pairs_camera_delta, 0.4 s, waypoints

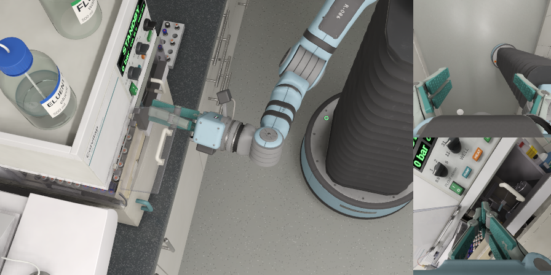R -100 -52 1087, -93 -30 20, 27 -20 94, 0. L 930 -80 823, 6 36 93, -97 -20 14, 120. Camera 2226, -6 -36 -93

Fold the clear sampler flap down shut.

R: position x=+60 y=+86 z=-109 rotation rx=+7.0 ry=-1.3 rz=-12.0 | L: position x=+1 y=+2 z=+0 rotation rx=+0.0 ry=-0.1 rz=+0.0
